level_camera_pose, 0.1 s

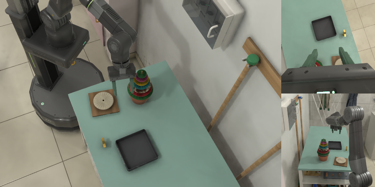R -11 1170 673, 10 89 -45, -97 0 -23, 62. Base. Camera 1454, 5 87 49, 100 -5 0
R497792418510589455403500477062 B500500500

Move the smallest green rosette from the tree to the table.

R504793429509589456402500480062
